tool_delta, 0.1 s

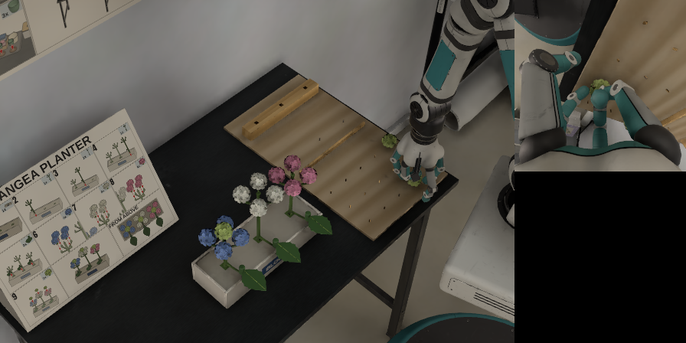R 370 1510 1269, 0 100 0, -36 0 93, 55, tips 0 -57 147, -10 4 127, 17 22 147, 12 -17 101, -26 -9 147. Base. Camera 1545, 0 76 65, 100 0 0

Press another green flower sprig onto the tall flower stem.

R500500500500500500497t500500500i499500499m498497500r500500503l502503500 B500500500
